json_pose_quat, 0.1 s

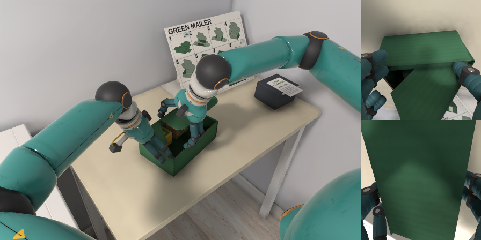R 541 -32 132, 41 9 -91, -89 -19 -42, 95, tips 0 -57 146, 12 55 147, -12 56 147. L 560 36 89, 8 -41 -91, 100 7 5, 87, tips 0 52 146, 12 -51 147, -12 -52 146. Base. Camera 108 308 617, 60 -49 -64, -62 -78 2
{"right": {"position": [0.541, -0.032, 0.132], "rotation": [0.169, -0.760, 0.613, -0.136], "gripper": 0.095, "thumb": [0.000, -0.057, 0.146], "index": [0.012, 0.055, 0.147], "middle": [-0.012, 0.056, 0.147]}, "left": {"position": [0.560, 0.036, 0.089], "rotation": [0.173, 0.669, 0.712, -0.125], "gripper": 0.087, "thumb": [0.000, 0.052, 0.146], "index": [0.012, -0.051, 0.147], "middle": [-0.012, -0.052, 0.146]}, "base": [0.000, 0.000, 0.000]}

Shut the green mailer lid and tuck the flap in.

{"right": {"position": [0.522, -0.037, 0.145], "rotation": [0.188, -0.755, 0.610, -0.149], "gripper": 0.094, "thumb": [0.000, -0.056, 0.146], "index": [0.012, 0.056, 0.147]}, "left": {"position": [0.558, 0.035, 0.079], "rotation": [0.166, 0.671, 0.712, -0.125], "gripper": 0.090, "thumb": [0.000, 0.052, 0.145], "index": [0.012, -0.052, 0.147], "middle": [-0.012, -0.057, 0.147]}}
